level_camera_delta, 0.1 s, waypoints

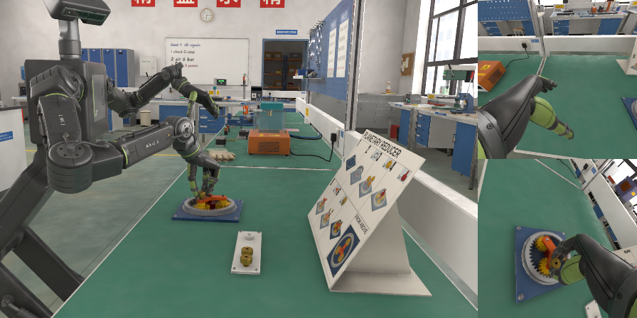R -104 329 1127, -1 100 0, 63 0 77, 18, tips 15 30 124, 24 63 125, 6 63 125, -10 40 60, -21 40 54. L -140 145 1599, 18 84 -52, -95 1 -32, 96, tips 15 12 123, 21 -106 124, 4 -106 125, -13 -107 122, -28 -104 102. Base. Camera 399, 0 20 98, 100 -2 0

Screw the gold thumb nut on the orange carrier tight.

R501499500499577499485t503519494i499492498m500490496r500501498l500501497 L500500500499500500500 B500500500
